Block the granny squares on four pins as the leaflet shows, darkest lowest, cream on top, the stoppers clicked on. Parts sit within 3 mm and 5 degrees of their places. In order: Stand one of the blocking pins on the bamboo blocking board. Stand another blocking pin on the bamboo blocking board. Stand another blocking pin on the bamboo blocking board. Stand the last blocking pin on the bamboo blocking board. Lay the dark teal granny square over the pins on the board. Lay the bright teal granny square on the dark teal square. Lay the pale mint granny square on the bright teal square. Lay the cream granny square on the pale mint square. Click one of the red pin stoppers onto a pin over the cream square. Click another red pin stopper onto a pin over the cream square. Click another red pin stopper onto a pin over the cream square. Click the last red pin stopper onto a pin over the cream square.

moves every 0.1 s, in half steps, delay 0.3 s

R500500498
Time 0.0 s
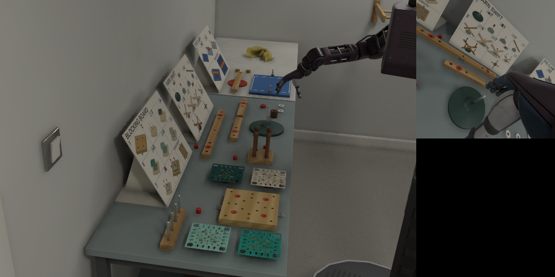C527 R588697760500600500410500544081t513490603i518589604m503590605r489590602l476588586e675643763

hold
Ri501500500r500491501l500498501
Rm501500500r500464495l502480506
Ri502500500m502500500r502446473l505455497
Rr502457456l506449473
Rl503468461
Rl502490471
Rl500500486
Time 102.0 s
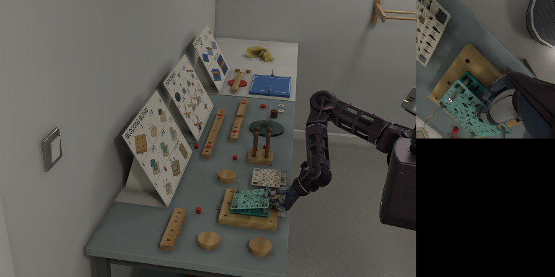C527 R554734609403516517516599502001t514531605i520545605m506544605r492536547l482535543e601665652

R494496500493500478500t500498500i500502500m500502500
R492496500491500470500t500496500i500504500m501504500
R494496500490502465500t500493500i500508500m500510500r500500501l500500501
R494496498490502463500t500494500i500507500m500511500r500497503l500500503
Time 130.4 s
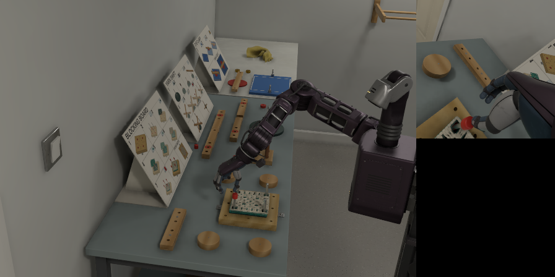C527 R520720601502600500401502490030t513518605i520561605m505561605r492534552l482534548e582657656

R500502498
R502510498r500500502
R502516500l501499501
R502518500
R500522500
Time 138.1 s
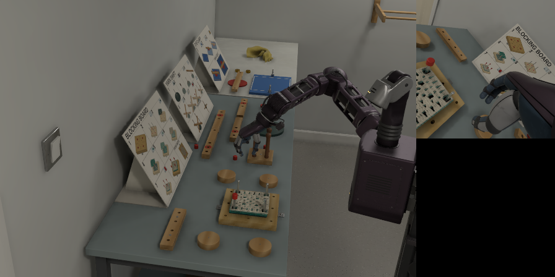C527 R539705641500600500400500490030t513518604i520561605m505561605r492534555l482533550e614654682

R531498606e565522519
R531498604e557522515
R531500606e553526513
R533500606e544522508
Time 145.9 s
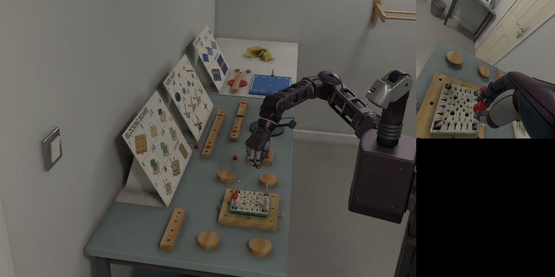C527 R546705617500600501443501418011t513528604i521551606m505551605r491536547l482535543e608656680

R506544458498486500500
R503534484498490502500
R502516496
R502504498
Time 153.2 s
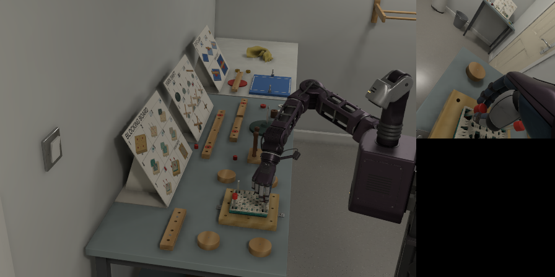C527 R551725597500600501460501408012t513524604i520549605m506549605r492534554l482533549e594663672

R498488504e506492502
R498494504r500501499l500501499e504498502
Re502500502
hold
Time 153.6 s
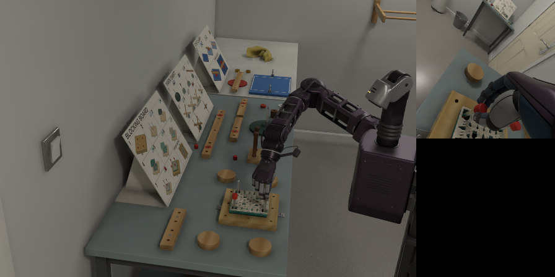C527 R551723597500600501460501408012t513524604i520549605m506549605r492534552l482533547e594661672

hold
R502504492i499498500m499496499r500500499
R505510488
R504514490t500506499
R500516496r500501499
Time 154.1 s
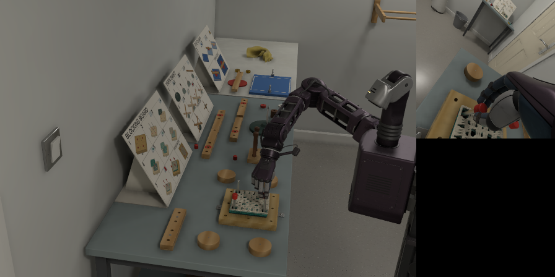C527 R551722598500600500460500409012t513524604i520549605m506549605r492534551l482534546e595661672

R500510498m500496498l500500499
hold
hold
Rt500503499i500499499m500498499
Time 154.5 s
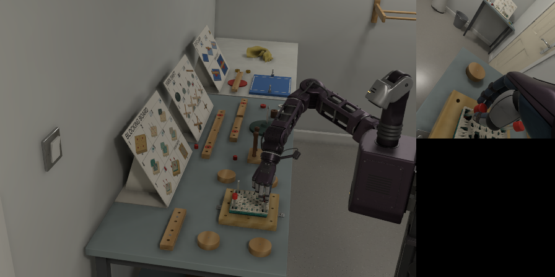C527 R551725597500600501460501408012t513524605i520549605m505549606r492535550l482534546e594662672

R500496498t500501500i500501500m500500501l500500501
R500492498t500498500i500502500m500502500
R500484498t500496500i500504500m500504500
R500470498t500491500i500511500m500512499r500500501l500500501
R500458498t500494500m500510500r500498503l500500501
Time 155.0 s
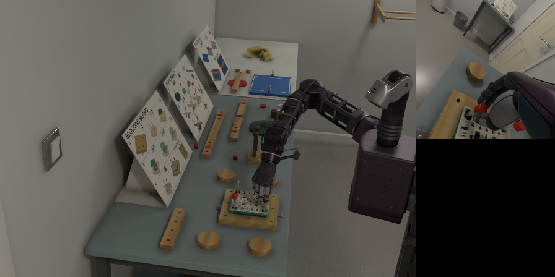C527 R551725597500600501460501408013t513524605i520549605m505549606r492535550l482534545e594662672

R500460498t500498500r500499504l500500501
R502468496i500502500r500499504l500500501
R502482496r500500502l500500501e504486498
Rt500501500r500500502l500500501
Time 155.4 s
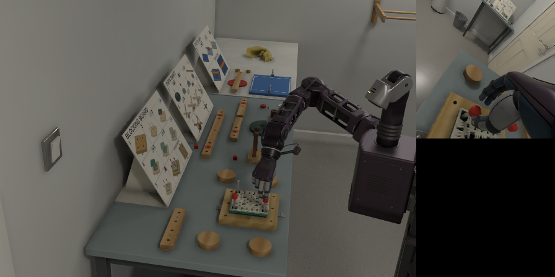C527 R551719597500600501460500408029t513517605i520558605m505559605r492535551l482534547e595660672

Rl501499503
R500500498l501499502
hold
hold
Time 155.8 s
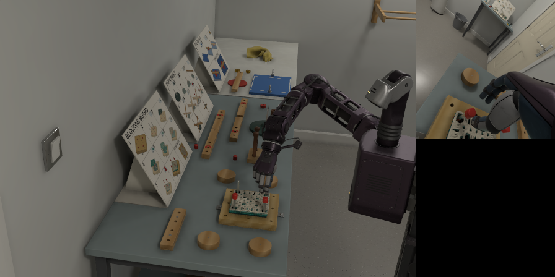C527 R552715597500600501460501408031t513518605i520561605m505561606r492534555l481534548e596657672

hold
R500498498
R500492498500504500500
R500486502500510500500
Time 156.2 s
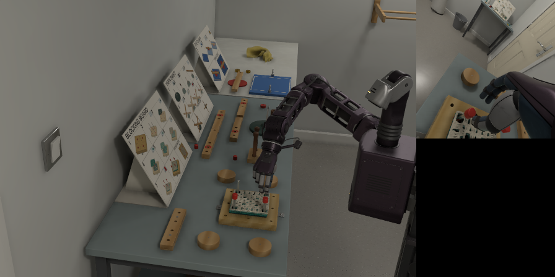C527 R552715597500600501460501408030t513518605i520561605m505561606r492534556l482533550e596657672

R502480510500518500500
R503478520500522500500
R505482522500518500500
R505488520500514500500
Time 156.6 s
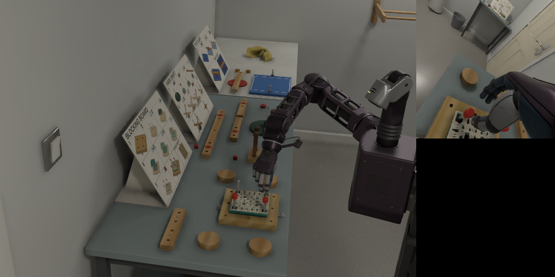C527 R551714597500600500457500410030t513518605i520561605m505561606r492534556l482533550e597656672

hold
hold
R500500498
hold
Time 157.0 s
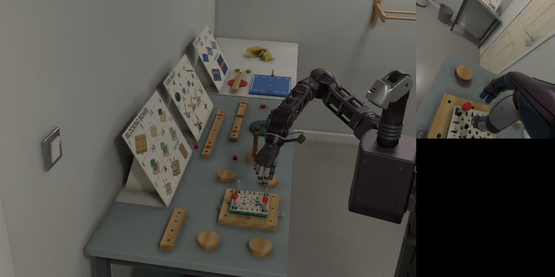C527 R552710602500600500446500416030t513518605i520561605m505561606r492534556l482533550e602653675

hold
B500498501
B500492506
B500484512
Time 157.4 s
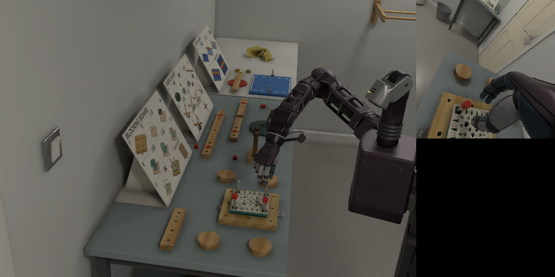C527 R552710602500600500445500417030t513518605i520561605m505561606r492534556l482533550e602653675

B500475518
B501467524
B501459530
B501452534
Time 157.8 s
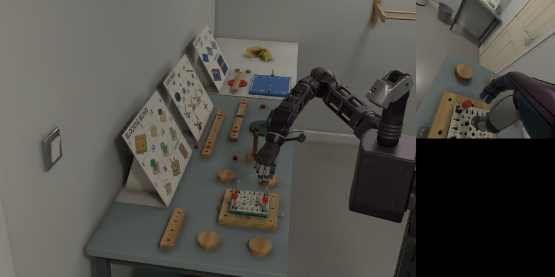C527 R553710603500600500446501416030t513518605i520561605m505561606r492534556l482533550e602653677

B501446538
B502441542
B503438545
B503435547
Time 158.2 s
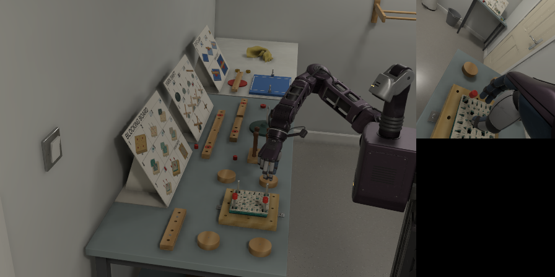C527 R557710611500600500453500412030t513518605i520561605m505561606r492534556l482533550e599653688

B503432549
B503432549
B502434547
B502436546
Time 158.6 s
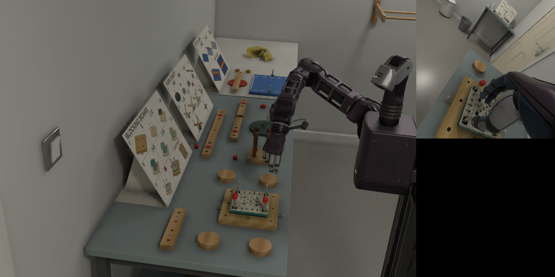C527 R562710624500600500465500406030t513518605i520561605m505561606r492534556l482533550e594653706

B502439545
B503443542
B502448537
B501455532
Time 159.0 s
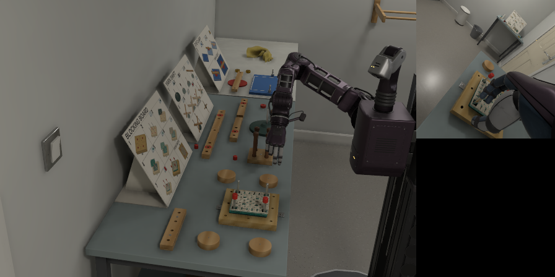C527 R565710638500600500478500402030t513518605i520561605m505561606r492534556l482533550e585653724

B501462528
B501470522
B500479515
B500487509
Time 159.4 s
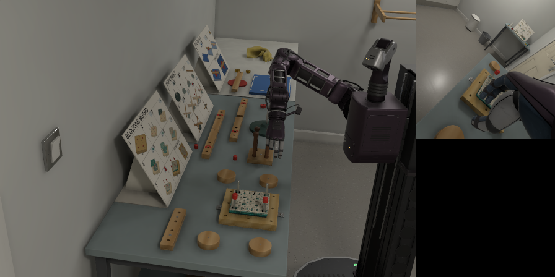C527 R566710649500600500488500401030t513518605i520561605m505561606r492534556l482533550e577653737

hold
hold
hold
hold
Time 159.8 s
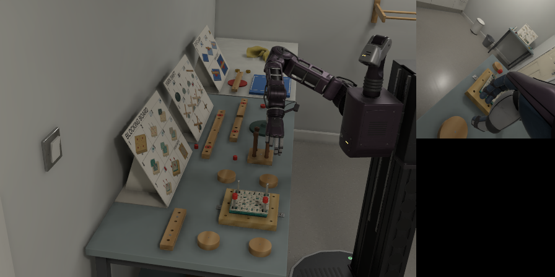C527 R566710655500600500495500400030t513518605i520561605m505561606r492534556l482533550e572653742

hold
R486500507
R465500514500498500500
R443500529500496500500
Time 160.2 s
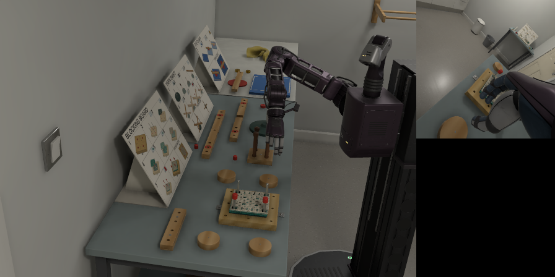C527 R566710654500600500495500400030t513518605i520561605m505561606r492534556l482533550e572653742

R426500545500494500500
R415500558500494500500
R417498568500494502500
R424500578500494502500e511526531
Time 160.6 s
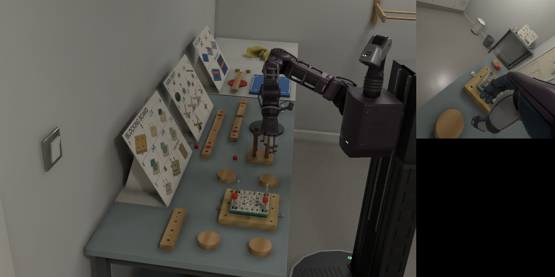C527 R559710658500600500496500400030t513518605i520561605m505561606r492534556l482533550e572656745

R434504587502492502500e514522533
R445518594502492500500e516528535
R455534594500492500500e516536535
R472552589500494500500e518538535
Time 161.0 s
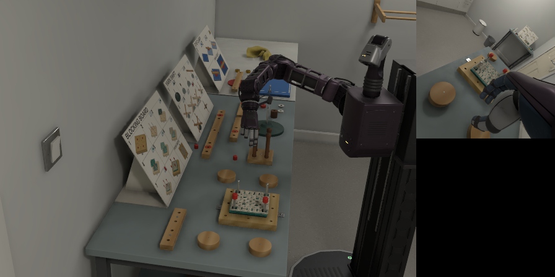C527 R542710672500600499500499400030t513518605i520561605m505561606r492534556l482533550e573664752

R484566581502494502500e522536535
R495574572502494502500
R497574560502494500500
R498562538502496500500
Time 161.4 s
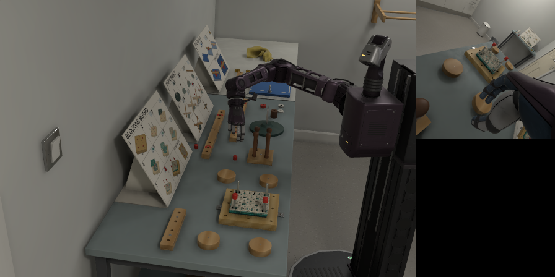C527 R533717691501600499506499400030t513518605i520561605m505561606r492534556l482533550e577671759

R501544516
R502522504500498500500
hold
hold
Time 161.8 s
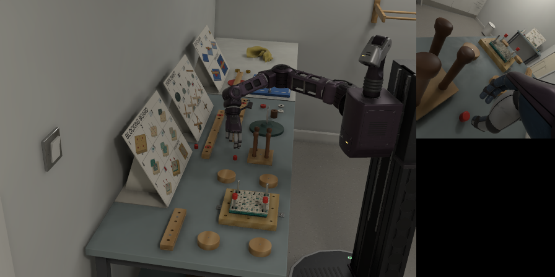C527 R531730703500600500509500400030t513518605i520561605m505561606r492534556l482533550e580679764

hold
hold
R502512496t500501500m500499500
R502526494t500507499i500497500m500496499r500500499
R502536494t500501500i500499500m500499500r499500500
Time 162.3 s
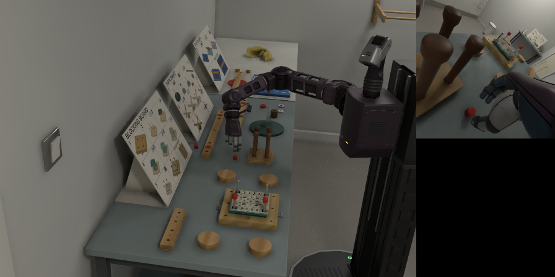C527 R531734705500600500511500401030t513518605i520561605m505561606r492534556l482533550e580680764

R500536496t500509498i500496499m500496499r500500499
R500534498t500498500i500499500m501500500r500500501
R502528500r501500500e496506496
R502516500i500501501r500500501
